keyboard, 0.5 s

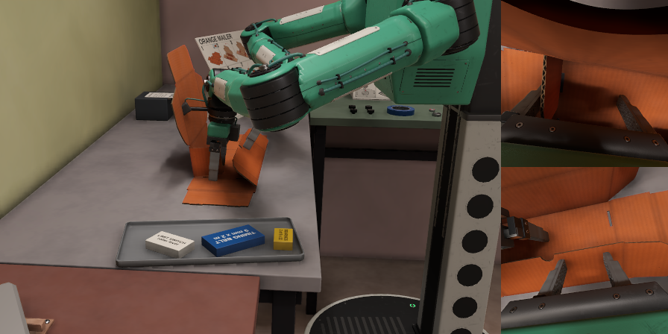R 2 416 1437, -49 87 4, 11 1 99, 59. L -77 449 1312, -9 100 1, 11 0 99, 108. Base. Camera 465, 0 32 95, 100 -1 0

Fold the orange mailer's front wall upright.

R> a5 f11 x1
